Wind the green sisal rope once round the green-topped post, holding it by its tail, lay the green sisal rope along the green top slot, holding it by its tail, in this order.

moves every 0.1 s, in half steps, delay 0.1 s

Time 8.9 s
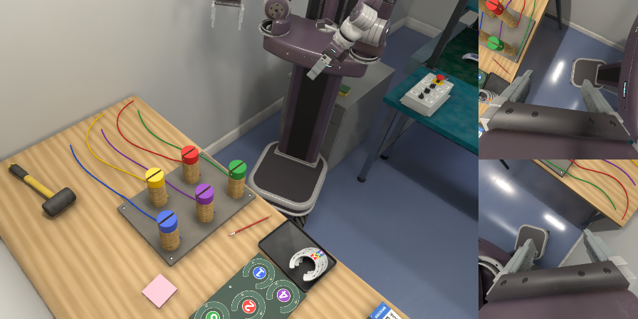C549 R499698597494591458400494500094e553600614 L575694527457590507546515588094e630599569

hold
B504500500
B514501500
R500500496 B526503500
B538504499
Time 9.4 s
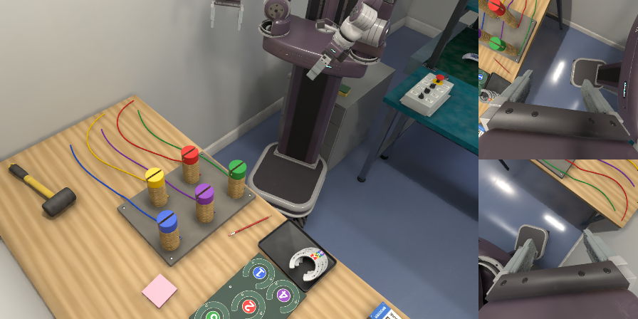C549 R498698595494591458400493500094e552600612 L574693524457590506546516587094e629599566

B549505499
B556506499
B560506499
L503498501 B560506499
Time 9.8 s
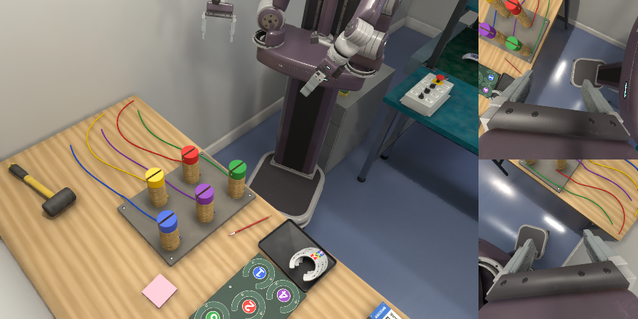C549 R490698572494591459400494500094e545600593 L566694501457590507546515587094e622599546

B559506500
B554505500
B546504499
R501498506 B536504499
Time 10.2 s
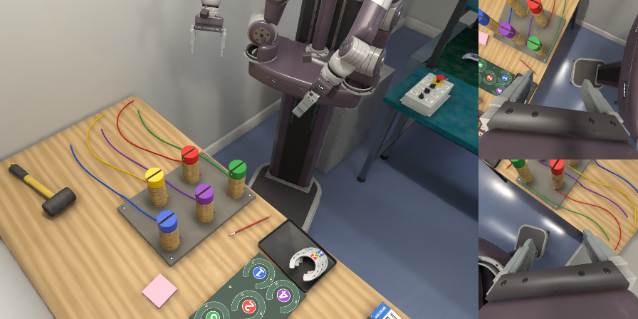C549 R482699548494591459400494500094e537600568 L558694477457590507546515587094e614599523

B523503500
B510501500
hold
hold
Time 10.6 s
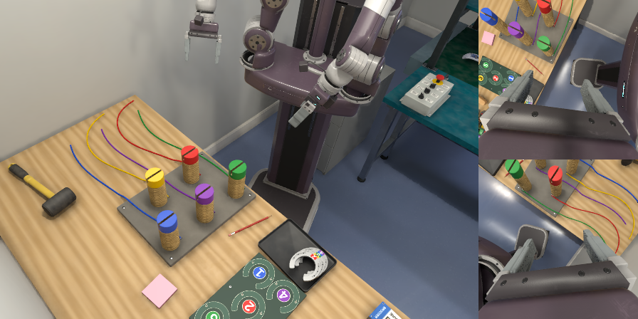C549 R479698540494591459400494500094e534600558 L555694469457590508546515587094e611599513

hold
hold
hold
hold
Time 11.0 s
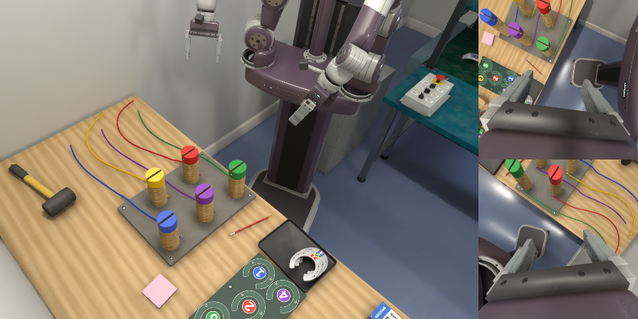C549 R479698541494591458400494500094e533600558 L555694470457590507546515587094e610599512

hold
hold
R490502504500508500462 L504502491503494501500
R480506506501516497500 L505504478507488503500
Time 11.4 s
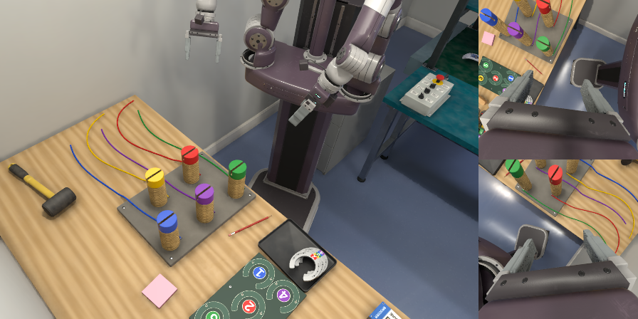C549 R479698541494591459400494501089e533600558 L555694470457590507546515588094e610599512

R467512507501524497500 L508508467509480504500
R456516509501532497500 L511512458509474504500
R454520513501536497500 L513512454510472505500
R454522513501536497500 L516512454511474507500
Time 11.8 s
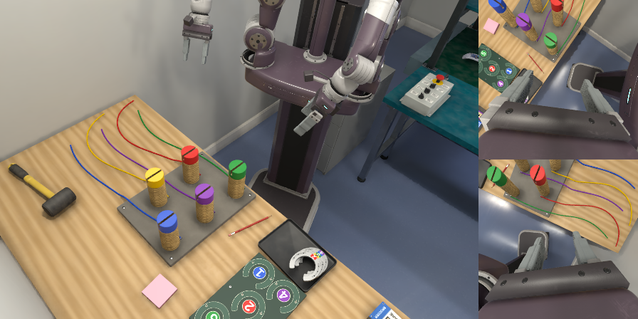C549 R471702543488591461402497521056e527600559 L557696462453588507531509595094e608600507

R454526513502536496500 L521512454510474505500
R451528512502536496500 L522512453510472505500
R453530511502536496500 L522514453510472505500
R454532513502536496500 L525514454510472505500
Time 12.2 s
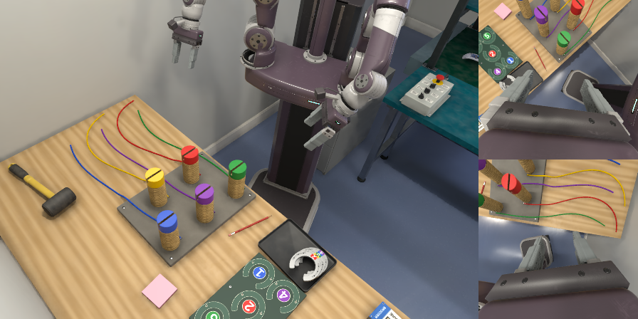C549 R459709546481592467413500550056e513602561 L562699450447585504507500600094e608603496

R454534513502536499500 L528514454509472506500
R454536513502536499500 L531516452510472508500
R454540513503536498500 L532516454510472508500
R455540512503536498500 L533516455507472507500
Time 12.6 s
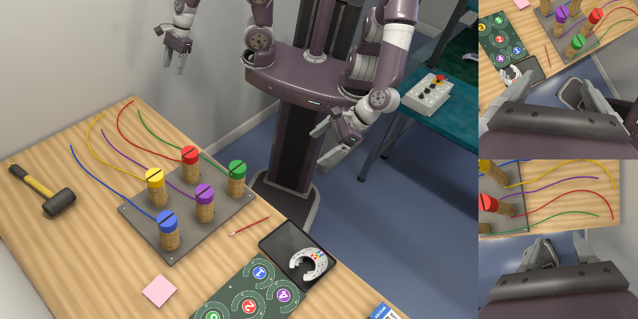C549 R450716548476593473427501569056e504605561 L568703441443582500489492599094e609605490

R455542512503536498500 L533514463506476506500
R455544512503536501500 L529512470505480504500
R456546513504536502500 L521508477505486504500
R459546514506536501500 L517504485502490503500
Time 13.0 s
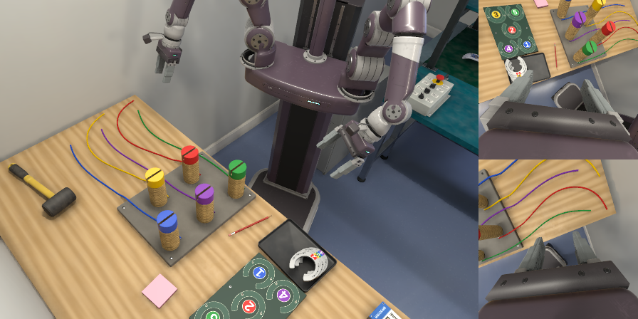C549 R439727551472594483449501586056e491611560 L574706433440580494472486595094e612608483

R458546512504536502500 L510502494
R458546512504536502500
R461546513505534504500 L501500502
R461548513504534507500
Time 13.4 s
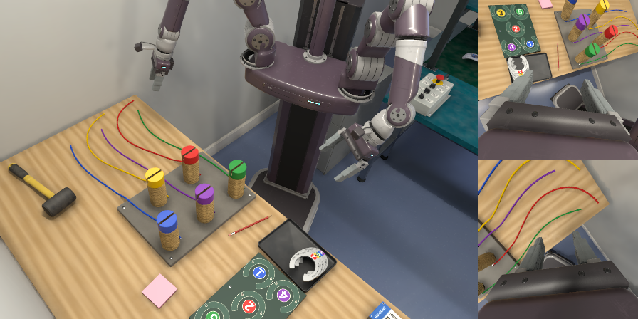C549 R430738553468595494474497596056e481620558 L575706431439579493470485594094e613609482

R464548513504536507500
R464546513505536508500 L503498501
R465548512505534508500
R468548513505534511500
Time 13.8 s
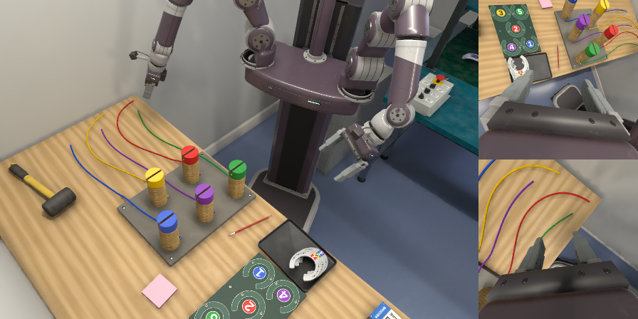C549 R422749556464593507500493600056e475632555 L575706431439579493470486594094e613609482

R469546515504534514500
R471546514504534514500
R472546513504534514500
R475544513504532514500
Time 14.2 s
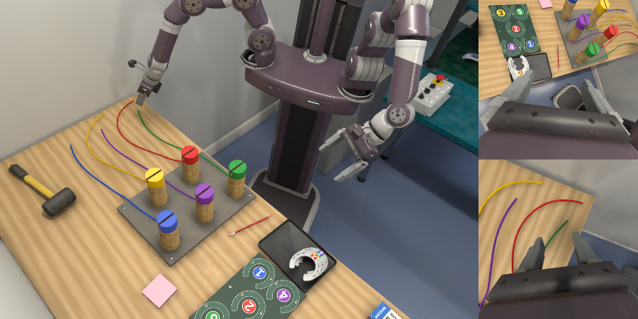C549 R415761559460589520527491596056e472647552 L575706431439579493470486594094e613609482

R476544515505532516500
R478542514503532517500
R481540514503530519500
R483538515503528519500
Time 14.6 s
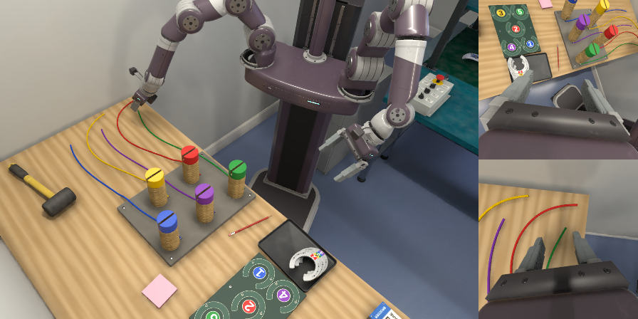C549 R409771563457584532550493586056e469661549 L575706431439579493470486594094e613609482

R487532513502526518500
R490524511502522515500
R494518509503516512500
R496512505501510509500
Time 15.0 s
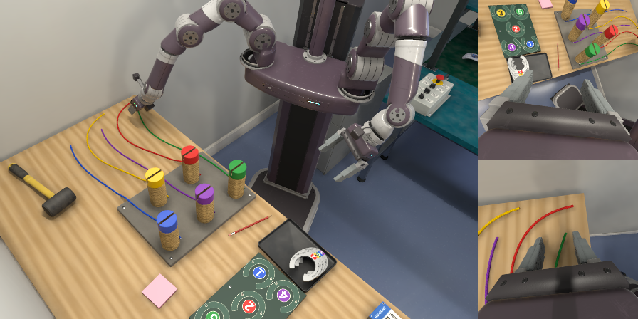C549 R406778565454578542566498575056e468673547 L575706431439579493470486594094e613609482

R499504503
R501498502499502503500
hold
hold
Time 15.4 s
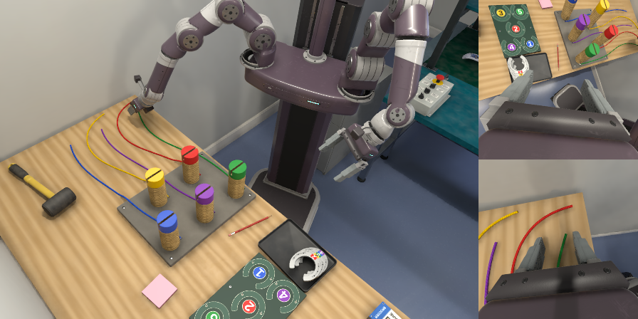C549 R405779566453577544569500573056e468676547 L575706431439579493470486594094e613609482

hold
hold
L504498502
R504496502
L504498502
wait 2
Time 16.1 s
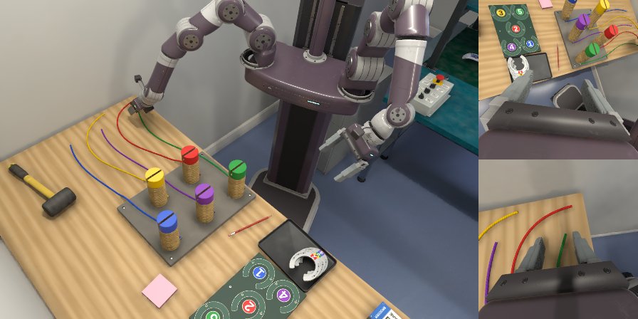C549 R406779566453576544569500573056e469676547 L575706431439579493470486594094e613609482

R501498502500500500487
R504500502
R508504502500500500495
R509506499
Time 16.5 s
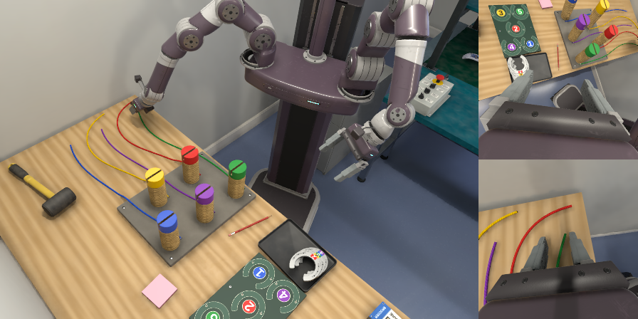C549 R406779566453577544569500573039e469676547 L575706431439579493470486594094e613609482

R509506499500500500495
R507506500
R506508501500500500496
R504508500
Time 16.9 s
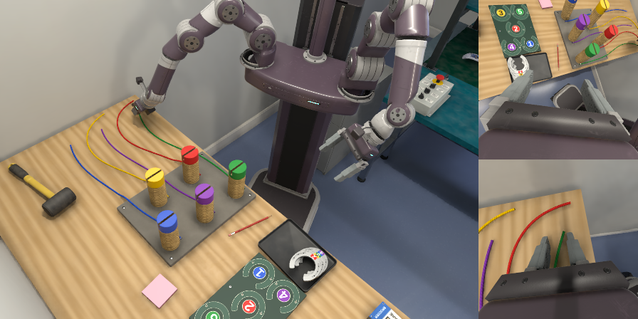C549 R407781566453577544569500573030e469677547 L575706431439579493470486594094e613609482

R504508500500500500496
R504508500
R504508500
R503508501
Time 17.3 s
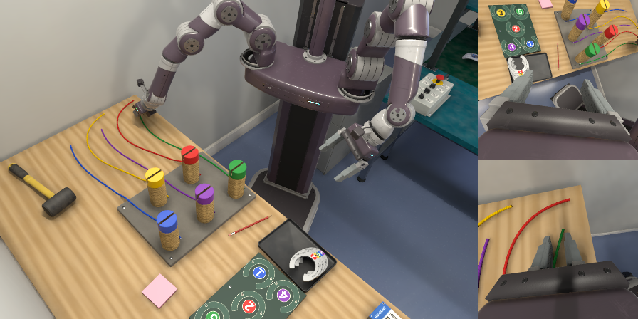C549 R408784565454577545569499573026e469680546 L575706431439579493470486594094e613609482

R501508502
R501508502
R503508501
R503506501
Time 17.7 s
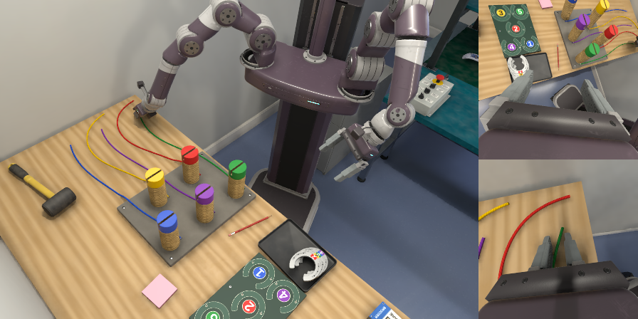C549 R408786565454576545569499573026e469682546 L575706431439579493470485594094e613609482

R503498501
hold
hold
R501498502
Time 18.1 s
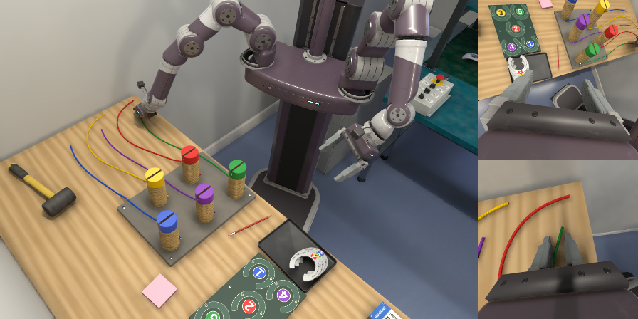C549 R408786565453576545569499573026e469682546 L575706431439579493470485594094e613609482

hold
hold
R501498502500500500474
hold
R501496502
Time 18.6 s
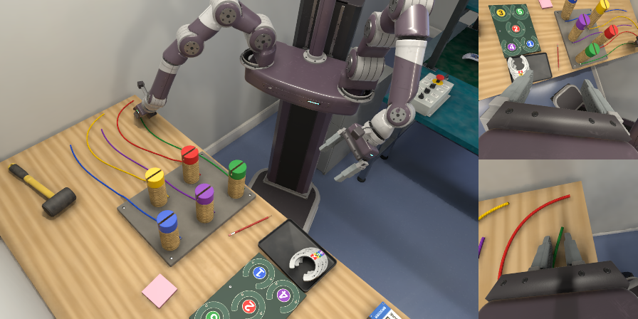C549 R408786565454577544569499573018e469682546 L575706431439579493470486594094e613609482

hold
hold
hold
R510476496
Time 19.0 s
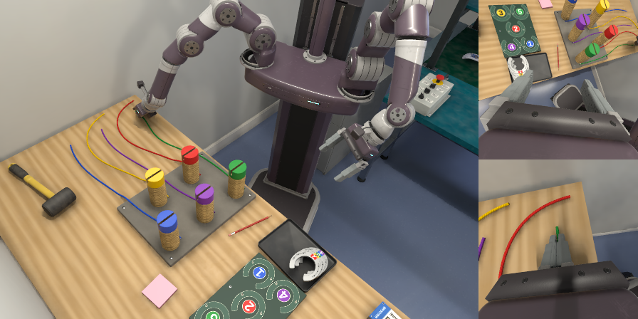C549 R408786566454577544569499573004e469681546 L575706431439579493470486594094e613609482

R517450489
R527426483500490500500
R535406476500480500500
R540400473500476500500
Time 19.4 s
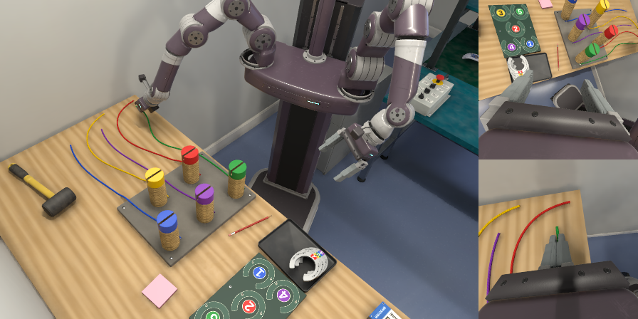C549 R412774562451576541564500577004e473672546 L575706431439579493470486594094e613609482

R542400469499474498500
R541402465499474498500
R540406463501474497500
R544406461501474497500e556408503 Le500502500
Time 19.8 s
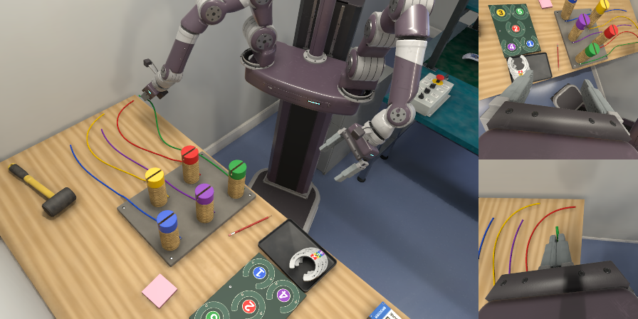C549 R420752555443576530548501588004e486651547 L575706431439579493470485594094e613609482

R547408459498474497500e552406503 Le501502502
R549410457500472496500e550406504 Le501502502
R550412455500472496500e547408503 Le501502502
R551414454500472496500e548410505 Le501502502
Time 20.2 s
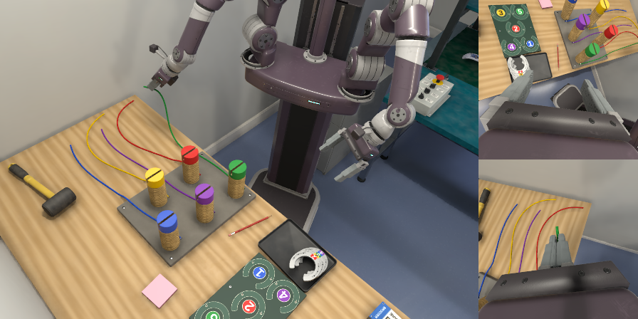C549 R430731545439577518528500596004e499631548 L576706431439579493470485594094e613609482

R556414453500472496500
R557416455500472496500
R558418454500472496500
R560420453499472494500
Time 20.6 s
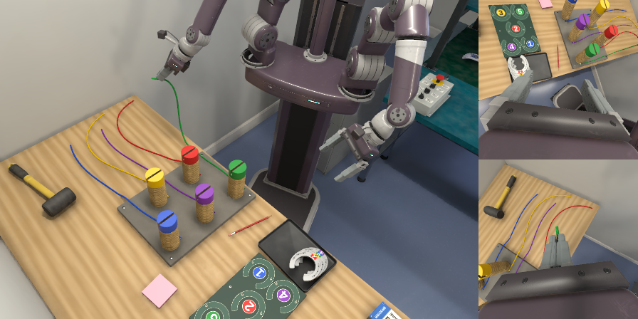C549 R443712535438579505508500600004e513613551 L576706431439579493470485594094e613609482

R561418454499472494500
R561420454501472494500
R562422452501472494500e568476552
R560424448500472496500e566498560
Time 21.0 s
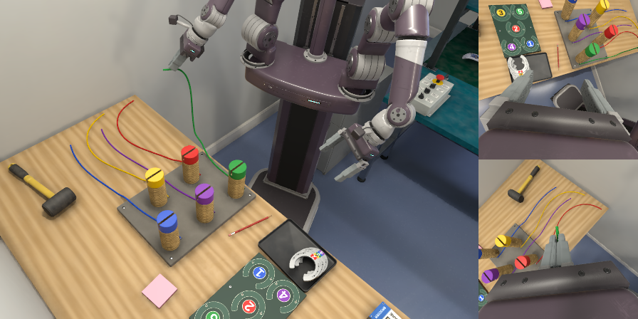C549 R456694525441580493487499599004e528600558 L576706431439579493470485594094e613609482

R562424445499470494500
R560424438500470493500
R555428437500472493500
R543442445500476496500
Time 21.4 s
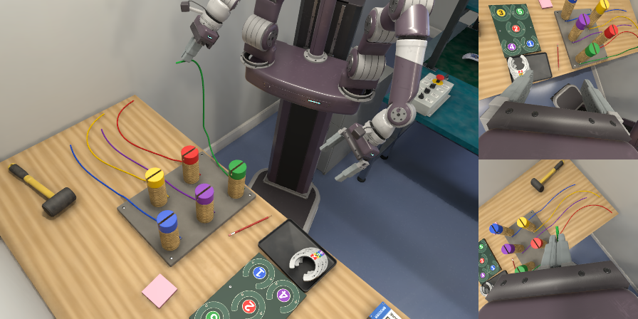C549 R469677512446582482467499594004e539600570 L576706431439579493470486594094e613609482

R529458456498482497500
R515478474499490498500
hold
hold
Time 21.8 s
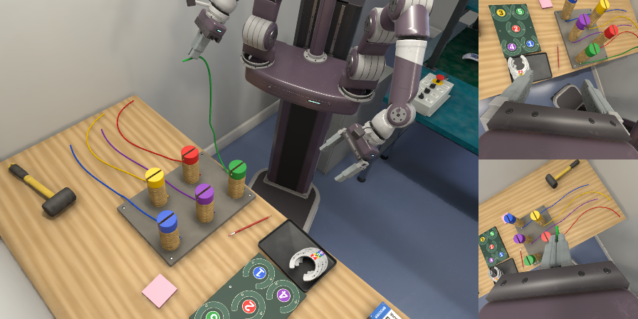C549 R474670505450583476457500590004e538600574 L576706431439579493470485594094e613609482

hold
hold
hold
R498500501
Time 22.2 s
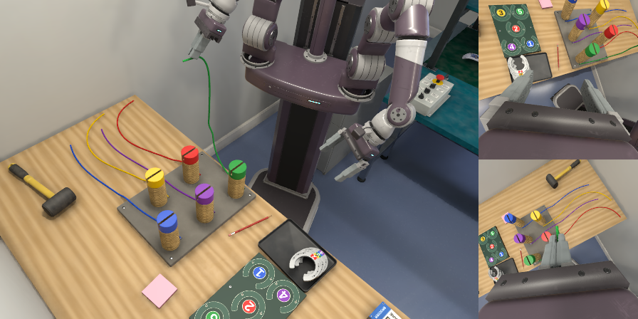C549 R474670505450583476457500590004e538600574 L576706431439579493470485594094e613609482

hold
hold
hold
hold
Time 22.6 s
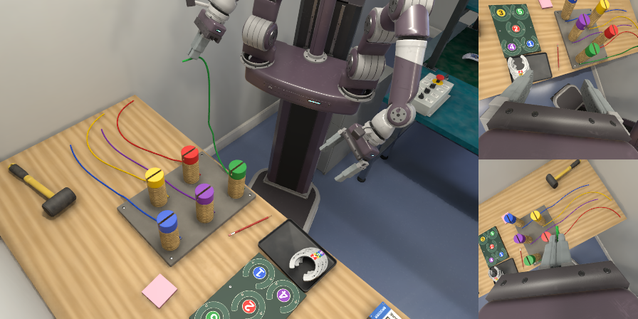C549 R474670505450583476457500590004e538600574 L576706431439579493470485594094e613609482

hold
R508484486500494500500
R515470464500488500500
R517456437498482501500
